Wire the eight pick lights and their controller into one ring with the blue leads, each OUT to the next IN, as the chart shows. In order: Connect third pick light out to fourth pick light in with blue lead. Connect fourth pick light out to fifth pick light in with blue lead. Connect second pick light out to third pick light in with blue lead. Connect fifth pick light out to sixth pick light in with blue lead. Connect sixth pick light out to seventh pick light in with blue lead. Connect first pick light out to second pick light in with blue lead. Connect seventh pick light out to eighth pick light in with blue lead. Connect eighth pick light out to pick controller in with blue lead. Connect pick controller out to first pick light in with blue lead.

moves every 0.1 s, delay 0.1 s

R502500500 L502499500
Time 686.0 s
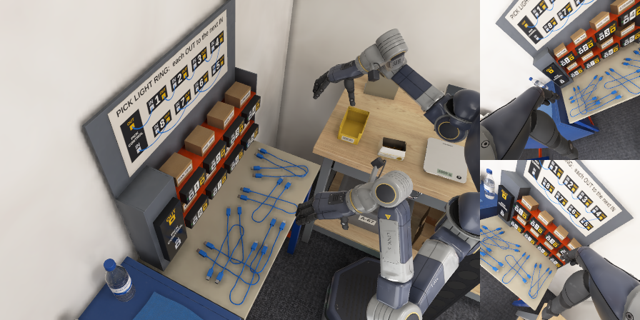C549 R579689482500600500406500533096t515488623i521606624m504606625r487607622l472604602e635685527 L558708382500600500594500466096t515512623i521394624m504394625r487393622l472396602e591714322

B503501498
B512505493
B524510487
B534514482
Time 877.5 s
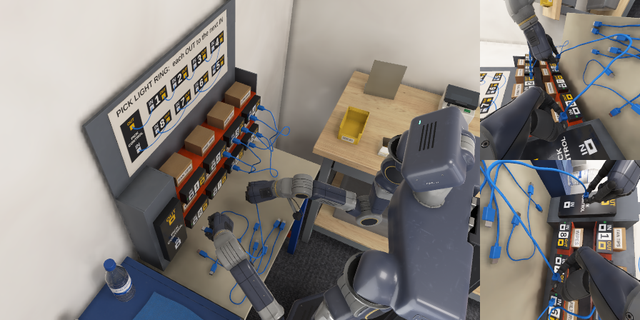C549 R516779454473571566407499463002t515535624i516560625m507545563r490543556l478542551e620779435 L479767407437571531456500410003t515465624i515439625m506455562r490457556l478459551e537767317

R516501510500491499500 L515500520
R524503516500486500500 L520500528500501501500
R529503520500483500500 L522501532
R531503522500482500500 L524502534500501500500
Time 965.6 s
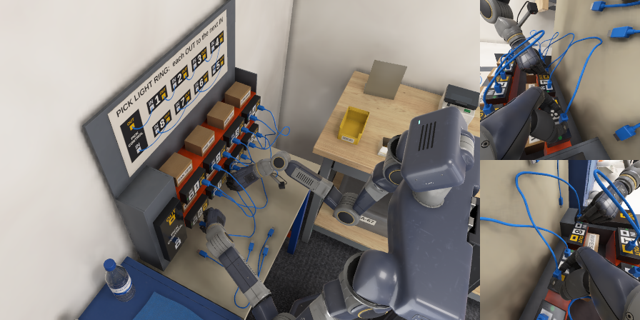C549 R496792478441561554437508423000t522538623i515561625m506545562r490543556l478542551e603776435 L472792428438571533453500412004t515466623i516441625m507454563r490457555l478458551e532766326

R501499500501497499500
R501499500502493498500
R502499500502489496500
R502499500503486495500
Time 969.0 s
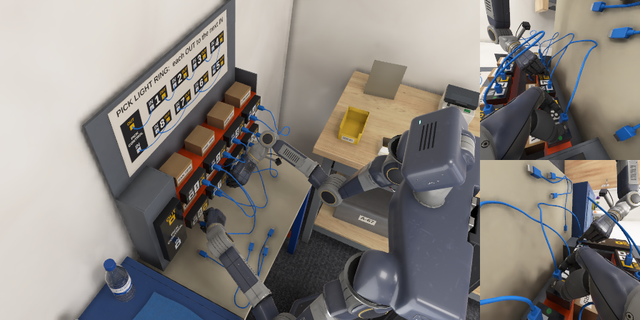C549 R494792479432570522481512403000t520539623i516562626m506545562r490543556l478542551e589767449 L473791428438571533453500412004t516466624i516441625m507454563r490457555l478458551e532766326

R490497508502499501500
R491498509
R492498510t498527486i506465482 Lt501487496
R491497508
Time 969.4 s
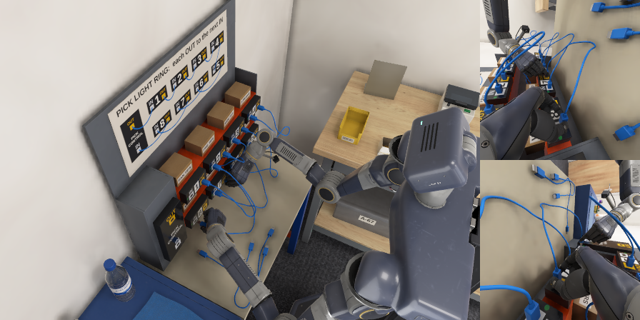C549 R493792480432570521485514402000t522540622i516563626m506545562r490543556l478542551e587765451 L473791428438571534453500412004t516466624i516441625m507454563r490457555l478458551e532766326

R491496507
R493498507
R495498508
R498499504500504502500
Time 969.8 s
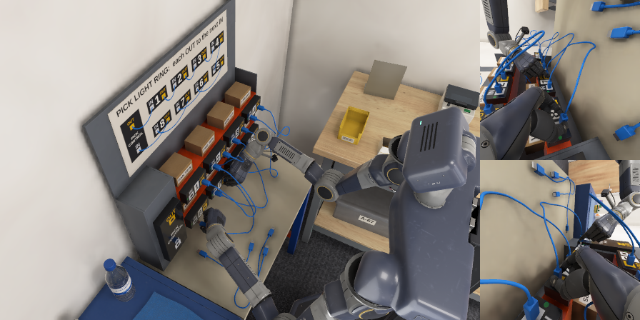C549 R491792481432570521485515402000t523542621i515564626m506545562r490543556l478542551e586764452 L473791428438571533453500412004t515466624i516441625m507454563r490457555l478458551e532766326

R500499500497506502500
R503500497495506502500
R504500496495506502500
R504500496497505502500
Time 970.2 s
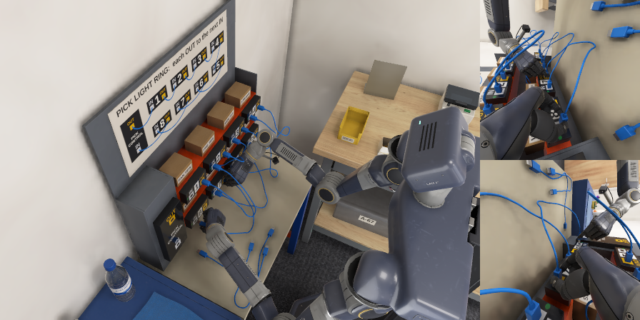C549 R492792480432570522479510403000t522541622i515564626m506545562r490543556l478542551e588766450 L472792428438571533453500412004t515466624i516441625m507454563r490457555l478458551e532766326

hold
R503499497499500500500t500527486i507465483
hold
hold
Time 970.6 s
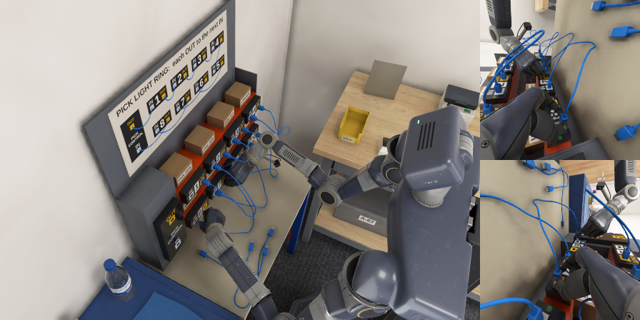C549 R492792480431569523475507403000t521540622i515563626m506545562r490543556l478542551e589768449 L472792428438571533453500412004t515466624i516441625m507454563r490457555l478458551e532766326

hold
R505499496
R507499495t501528485i507466483
R507500495
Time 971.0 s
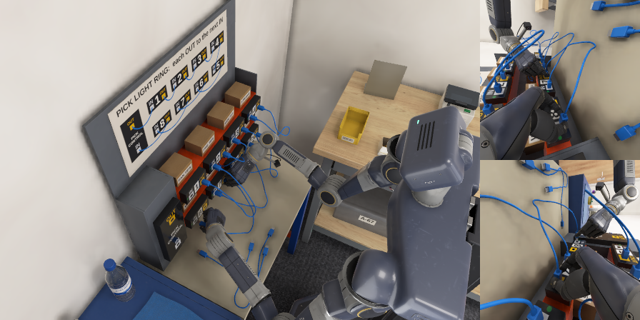C549 R492792480431569523475507403000t520540622i515563626m506545562r490543556l478542551e590768448 L472792428438571533453500412004t515466624i516441625m507454563r490457555l478458551e532766326

hold
hold
hold
R505500496502503500500t503529485i507466484
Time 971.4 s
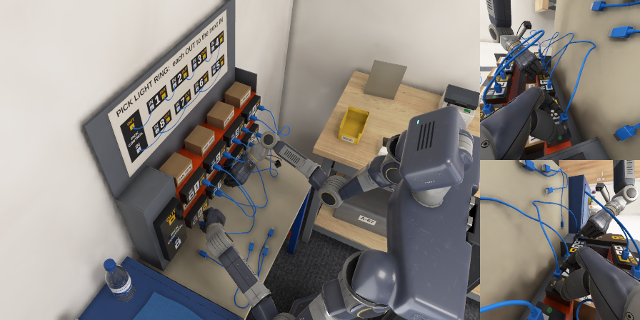C549 R493792480431569523475507403000t520540622i515563626m506545562r490543556l478542551e590768448 L472792428438571533453500412004t515466624i516441625m507454563r490457555l478458551e532766326

R505500495503507502500
R506500495505511504500
R506500496506514505500
R506500496507515505500
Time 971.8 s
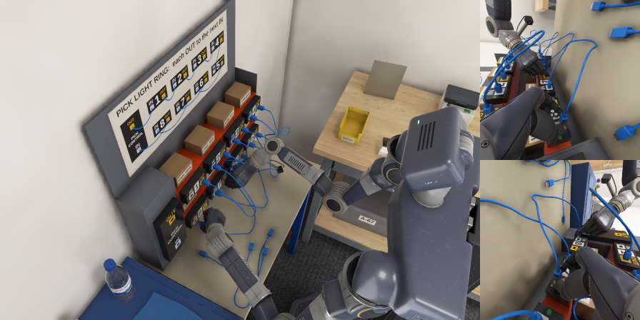C549 R494792479432564535463511408000t522541622i515564626m506545562r490543556l478542551e594771444 L473792428438571533453500412004t515466624i516441625m507454563r490457555l478458551e532766326

R505499498507516506500
R503500497507516506500
R503500497507516506500t497526486
R503500496507516506500
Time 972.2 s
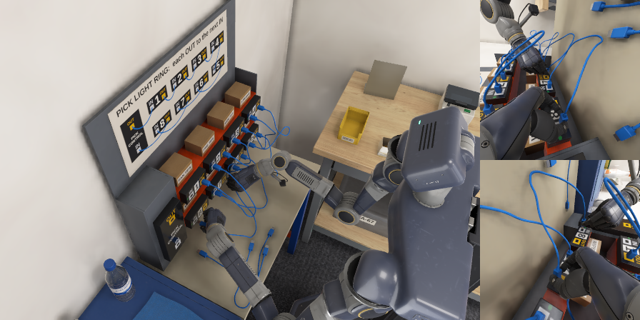C549 R496792479438554557441516421000t527542622i515563626m506545562r490543556l478542551e604776435 L473792428438571533453500412004t515466624i516441625m507454563r490457555l478458551e532766326

R503500496507515506500
R503499497505512505500
R502499498504508503500t495525486
R501499499502504502500
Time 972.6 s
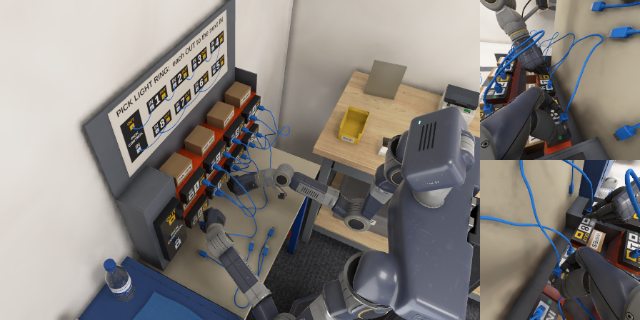C549 R497791478448545572425517436000t527542621i515563626m506545562r490543556l478542551e611779430 L473792428438571533453500412004t515466624i516441625m507454563r490457555l478458551e532766326

hold
hold
hold
Rt494525487
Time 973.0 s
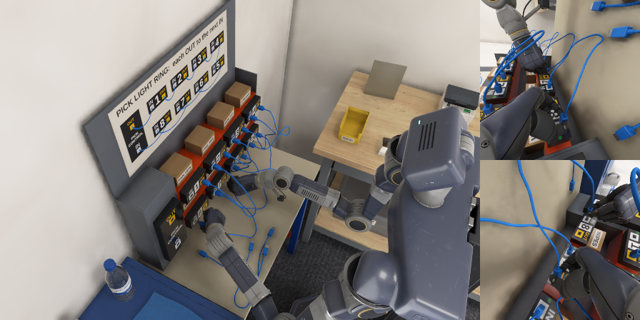C549 R497791478449543574424517437000t527542621i515563626m506545562r490543556l478542551e611779429 L472792428438571533453500412004t515466624i516441625m507454563r490457555l478458551e532766326

hold
R503500499t493521490i506470487
R506500497t492517492i505473489
R506499496498498499500t492515493i505476490
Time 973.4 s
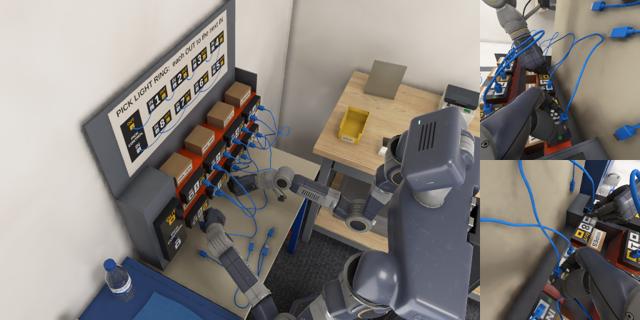C549 R498792478449543574424517437000t526542622i515563626m506545562r490543556l478542551e612779429 L472792428438571533453500412004t515466624i516441625m507454563r490457555l478458551e532766326

R504499497495495498500t492514494i504477491 Lt500487496
R502499500492492496500t493514494i502479492
R502498501490489495500t498515494i499480493
R501498501489488495500t501515494i503482494
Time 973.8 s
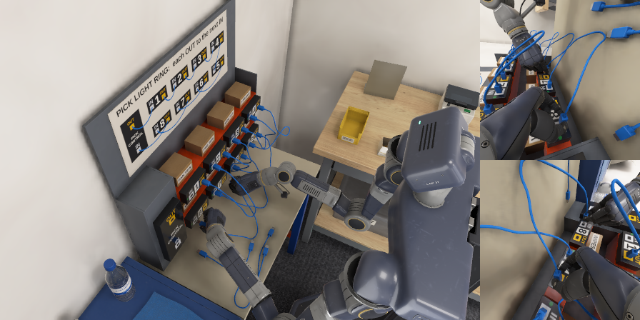C549 R499792476444552565431514429001t518538623i515563626m506545562r490543556l478542551e611779430 L473792428438571533453500412004t514466623i516441625m507454563r490457555l478458551e532766326

R501498500489489496500t502515494i503483494
R501498500490489496500
R501498500490489495500
R501498500491490496500
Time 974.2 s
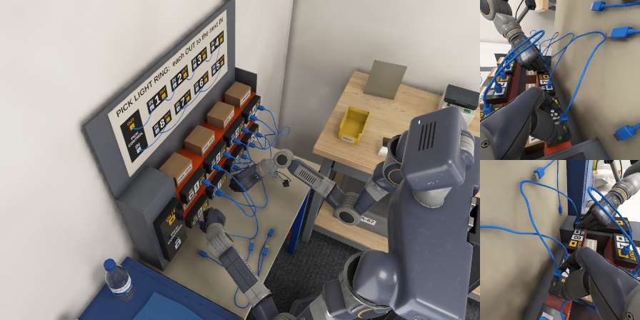C549 R499792476439564546445506417001t520538623i515563626m506545562r490543556l478542551e605777435 L472792428438571533453500412004t514466623i516440625m507454563r490457555l478458551e532766326

R501499500493493497500i503484495
R501500500495496498500
R501499500498498499500
Rt502515494i502484495
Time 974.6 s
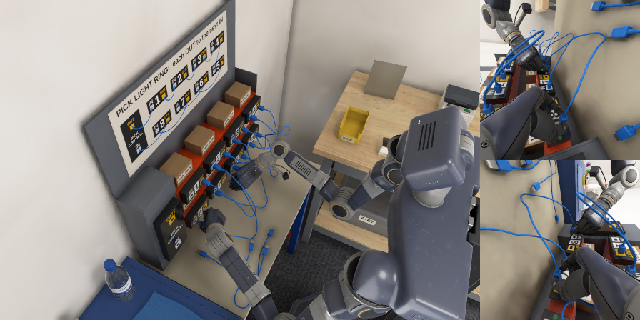C549 R499792476437571533453500412001t520538623i516563626m506545562r490543556l478542551e599774439 L472792428438571533453500412004t514466623i516440625m507454563r490457555l478458551e532766326

Lt503487496
hold
hold
hold
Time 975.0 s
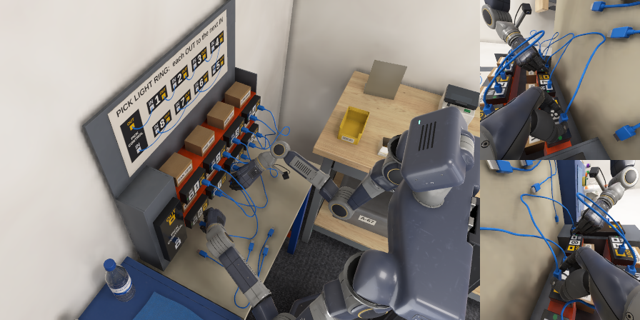C549 R499792476437571533453500412000t523539622i515563626m506545562r490543556l478542551e599774440 L473792428438571533453500412004t515466624i516441625m507454563r490457555l478458551e532766326

hold
R499499501502497499500
R497500502504493499500
R496500504506489499500
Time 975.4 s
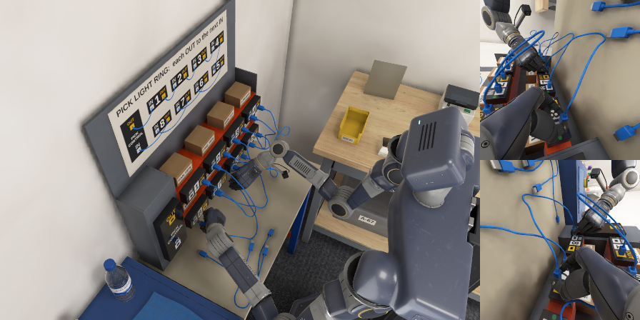C549 R498791476437570533456503410000t523539622i515563626m506545562r490543556l478542551e598774440 L473792428438571533453500412004t515466624i516441625m507454563r490457555l478458551e532766326

R495500505508487498500
R496499505507489498500
R497499503505492499500t500515494i502485495
R499499501503496499500
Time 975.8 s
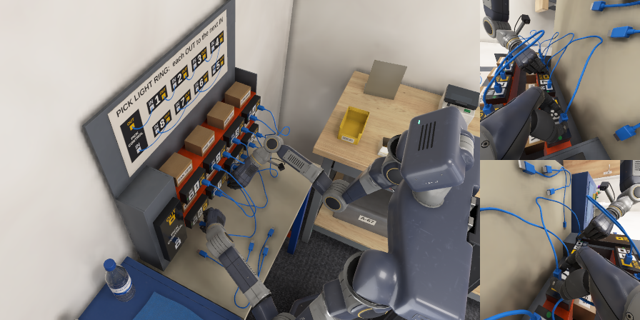C549 R496792478433569529472513405000t523539622i515563626m506545562r490543556l478542551e594771445 L472792428438571533453500412004t515466624i516441625m507454563r490457555l478458551e532766326

hold
hold
hold
R501499500501498500500
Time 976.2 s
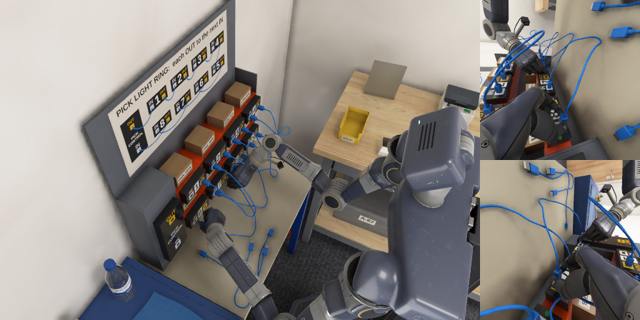C549 R495792478433569528474514404000t524540622i515564626m506545562r490543556l478542551e593770446 L473792428438571533453500412004t515466624i516441625m507454563r490457555l478458551e532766326

R500499500502496499500
R500499500503496499500
R500499499503497499500
R499499500
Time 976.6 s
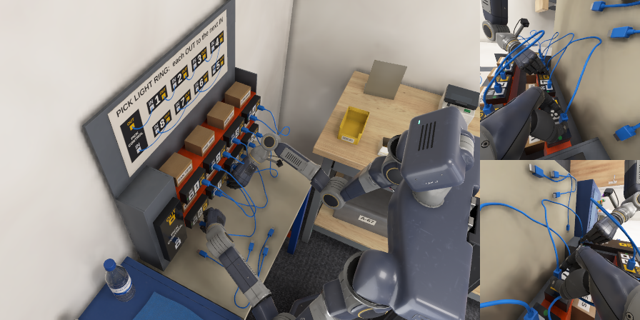C549 R495792478432568527479518404000t524540622i515564626m506545562r490543556l478542551e592769447 L473792428438571533453500412004t515466624i516441625m507454563r490457555l478458551e532766326

R498499501
R497499501
R497499501
R497499501
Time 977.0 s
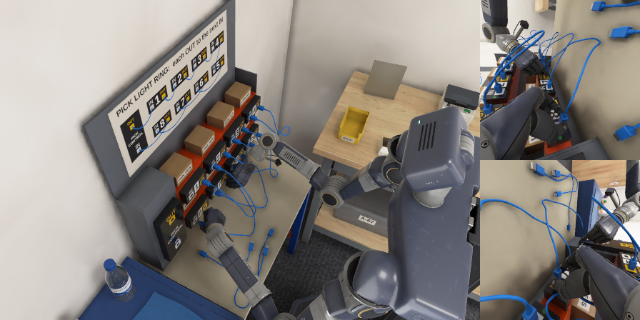C549 R494792479432568527480519404000t524541622i515564626m506545562r490543556l478542551e591768448 L473792428438571533453500412004t515466624i516441625m507454563r490457555l478458551e532766326

R496499502
R495499503t497512495i503483495
R495499503
R496499503
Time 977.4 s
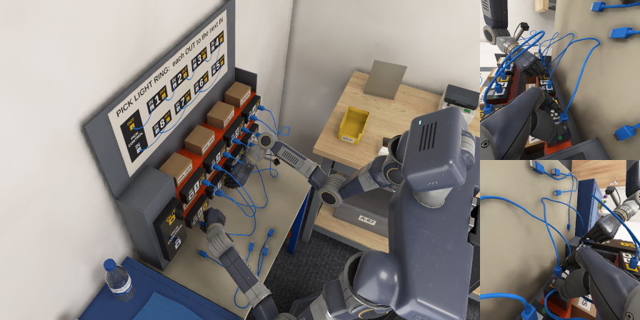C549 R493792479433569527480518404000t526543621i515565626m506545562r490543556l478542551e589767449 L473792428438571533453500412004t515466624i516441625m507454563r490457555l478458551e532766326

Rt492507498i504479493
hold
hold
hold
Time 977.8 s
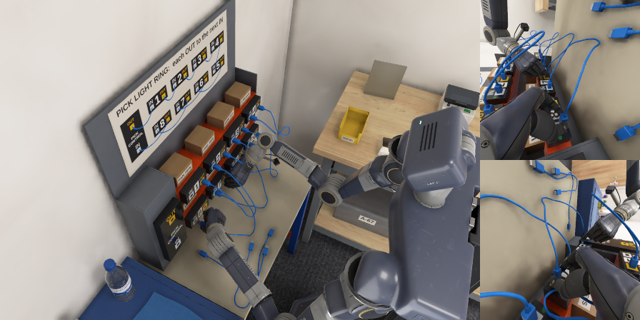C549 R492792479433569527480518404000t525541622i516564626m506545562r490543556l478542551e589767449 L473791428438571533453500412004t515466624i516441625m507454563r490457555l478458551e532766326

hold
Rt494518492i504471488m500500501
Rt495525488i506464483
R496498504t495525487i507464482
R495498505
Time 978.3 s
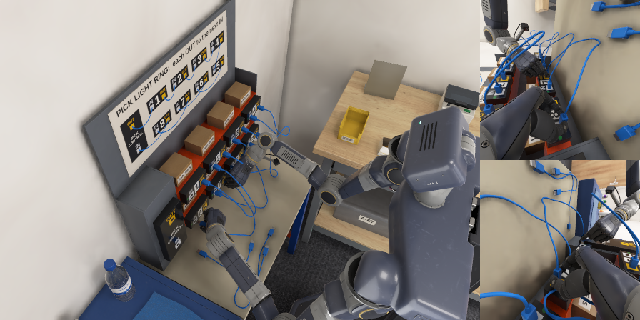C549 R492792479433569527480518404000t525542622i515564626m506545563r490543556l478542551e589767449 L473792428438571533453500412004t515466624i516441625m507454563r490457555l478458551e532766326

R494498505
R493498506
R493498507
R493498507
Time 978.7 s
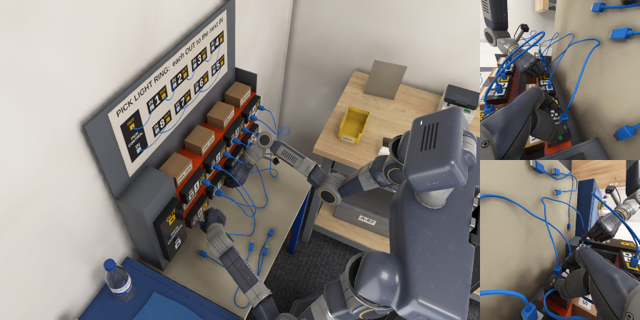C549 R492792479433569526481518404000t526543621i515564626m506545563r490543556l478542551e588766450 L473791428438571533453500412004t515466624i516441625m507454563r490457555l478458551e532766326

R495498505501501501500
R498498502
hold
R498499502
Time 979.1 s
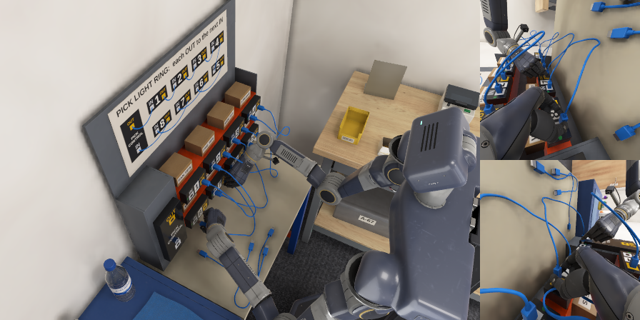C549 R492792480433569526481519404000t526543621i515564626m506545563r490543556l478542551e588766450 L473792428438571533453500412004t515466624i516441625m507454563r490457555l478458551e532766327

hold
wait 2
Rt496522489
Rt496513494i505472488m500500502r500499502l500499501
Rt493496501i502490497m500500504r500498506l501498505
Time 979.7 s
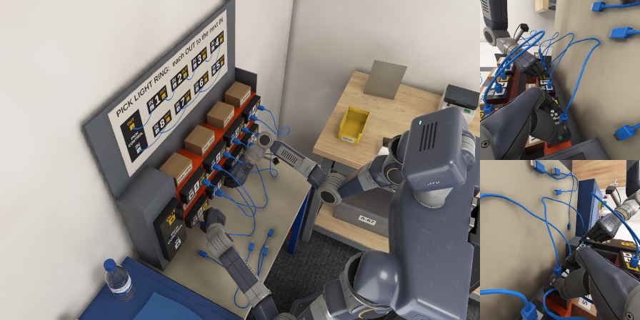C549 R492792479433569527481519404000t526543621i515564626m506545563r490543556l478542551e588767450 L473792428438571533453500412004t515466624i516441625m507454563r490457555l478458551e532766326

Rt491483503i500504499m500499509l501497506
Rt490481503i499506499m500499505l501498506
Rt490483502i499506500m500500503r500500502 L501499500
Rt491485502m500500502r500500502
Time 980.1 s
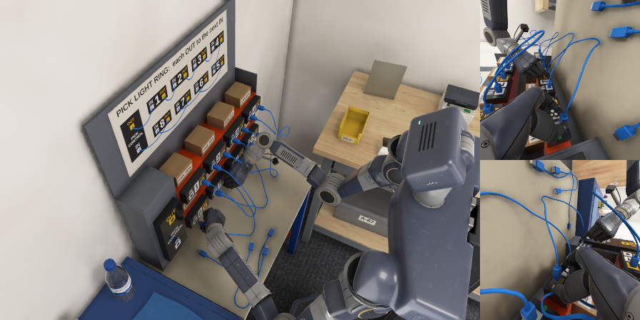C549 R492792480433569527480518404008t521533622i515568625m507544570r490541562l479539557e588766450 L472792428438571533453500412004t515466624i516441625m507454563r490457555l478458551e532766326

Rt490485502i499500500r500500502l500500502
Rt490485502i500499500m500500502r500500502
Rt490485502m500500502r500500502
Rt489484502r500500502
Rt489483501m500500502
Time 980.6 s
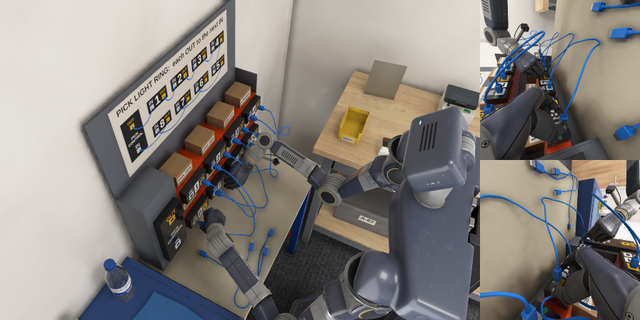C549 R492792479433569527480518404013t518529623i515570625m507544573r490540565l478539560e589767449 L473791428438571533453500412004t515466624i516441625m507454563r490457555l478458551e532766326

Rt488483501
R498498503499504502500t488482501
R499498502497508503500t487482501
R501498500496512504500t488482501e506508487
R502498498494515505500t489484500
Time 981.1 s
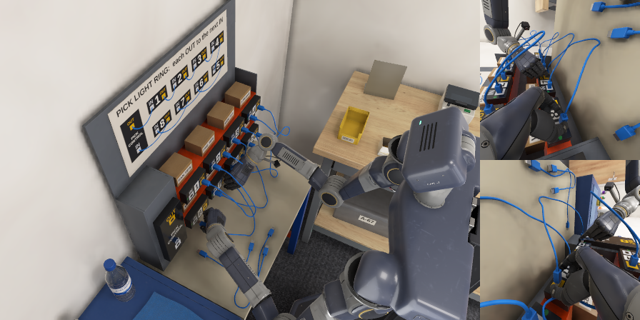C549 R493792478434569529475515404016t516525624i515570625m507544574r490540566l478539560e590768448 L473791428438571533453500412004t515466624i516441625m507454563r490457555l478458551e532766326

R503499496493516505500
R504501495493515504500t501502500
R505500495495512503500t508511500
R504499496496508502500t509513500
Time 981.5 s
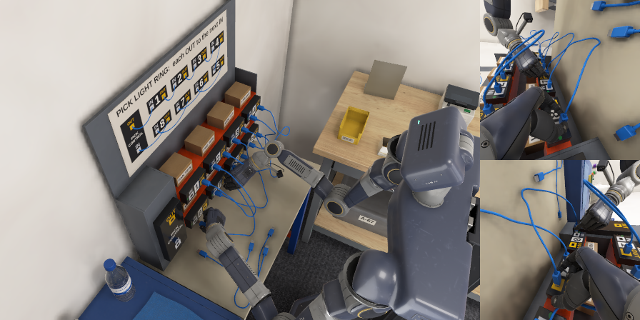C549 R493792478437568537453504412030t506511624i515569625m507544574r490540566l478539560e595773441 L472792428438571533453500412004t515466624i516441625m507454563r490457555l478458551e532766326

R503499498498504501500
hold
hold
hold
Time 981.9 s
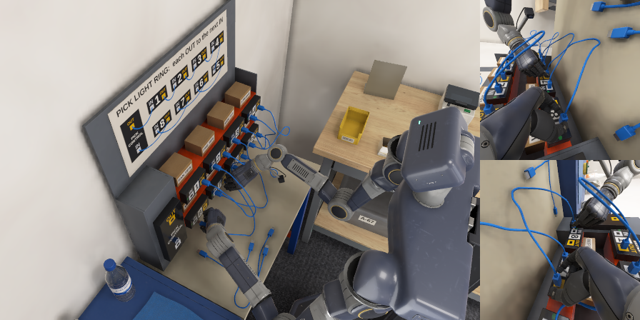C549 R495792477439569539446500416018t515523624i515569625m507544574r490540566l478539560e598774438 L473792428438571533453500412004t515466624i516441625m507454563r490457555l478458551e532766326

hold
R501499499500499500500t500503500i500496500
R500498499500498500500t500504500i500495500
Rt500504500i500495500
Rt500505500i500495500
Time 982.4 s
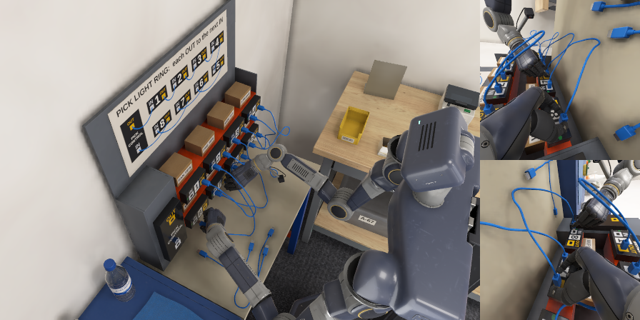C549 R494792477438569538448500415014t515526624i515567625m507544574r490540566l478539560e597774439 L473791428438571533453500412004t515466624i516441625m507454563r490457555l478458551e532766326

Rt500505500i500495500
Rt500505500i500495500
Rt500505500i501495500
Rt500500499i501494500
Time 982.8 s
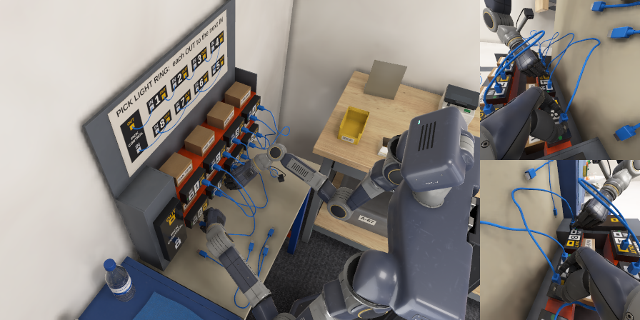C549 R494792477438569538448500415006t515531625i515561626m507544574r490540566l478539560e597774439 L473792428438571533453500412004t515466624i516441625m507454563r490457555l478458551e532766326

Rt501508497i502491497m500500499
R501499501500497499500t502521492i503480491m500500497r500500497l501500498
R501499502501494498500t504534485i506470483
R502498502501491497500t504535484i506469483m500500497r500500497l501500497
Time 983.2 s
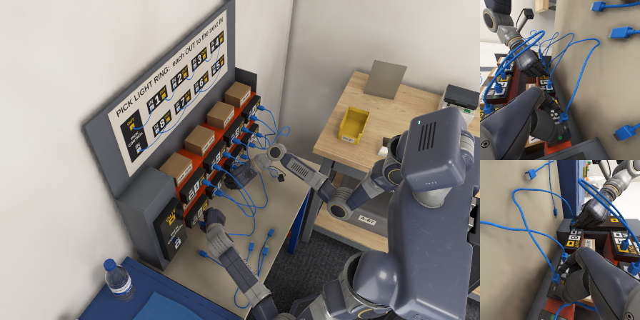C549 R494792477438569537449501414004t515532624i516558625m507544573r490541565l479539559e597774439 L473792428438571533453500412004t515466624i516441625m507454563r490457555l478458551e532766326

R502498502501490496500m500500497r500500497l501500497
R501498502501491496500m500500497
R501498502502493497500m500500497r500500497l501500498
R498498503503494497500m500500497r500500497l500500498
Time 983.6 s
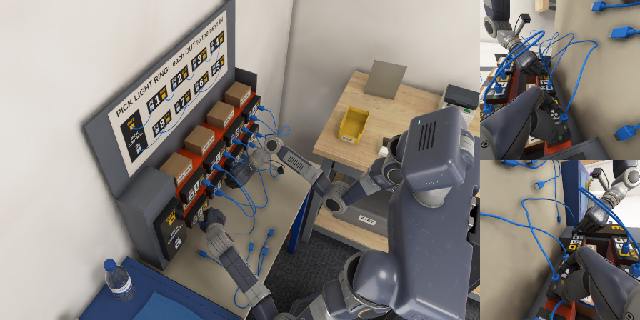C549 R494792478437572530461504408002t516533624i517558625m507544569r490540561l479539556e593771444 L473792428438571533453500412004t515466624i516441625m507454563r490457555l478458551e532766326

R495498505504495498500
R494498506503497499500t503533485m500500497r500501497l500500498
R493498508502498500500
R492499509t501532485m500500497l500501498
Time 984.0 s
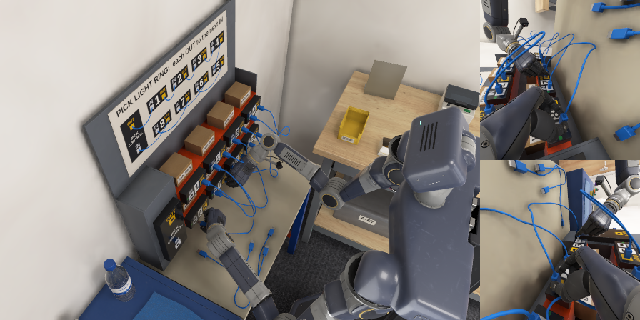C549 R494791478437573528469509405002t518534624i517558625m507544566r490540558l479539553e590768447 L473791428438571534453500412004t515466624i516441625m507454563r490457555l478458551e532766326

R492499509
R491498508t501532485i506467482m500501498r499501499l500501499
R491497507
R491498508
